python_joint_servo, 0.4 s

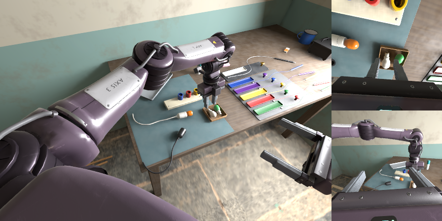R joints 0 52 2 125 -50 30 -128, 421 -92 276, 19 98 -7, 98 -19 0, 110. L joints 88 6 -109 30 -74 26 -3, 648 118 62, -2 -19 -98, 86 -50 8, 34. Torso joints 711. Camera 121 38 615, 54 33 -78, 52 -85 0
right.servo_j([-0.004, 0.914, 0.026, 2.177, -0.864, 0.527, -2.237])
right.gripper.move(0.110)
left.servo_j([1.535, 0.100, -1.905, 0.529, -1.289, 0.452, -0.048])
left.gripper.move(0.034)
torso.move(0.711)

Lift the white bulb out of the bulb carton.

right.servo_j([-0.003, 0.914, 0.027, 2.179, -0.864, 0.526, -2.234])
left.servo_j([1.504, -0.108, -2.386, 0.280, -1.167, 0.921, -0.019])
left.gripper.move(0.022)
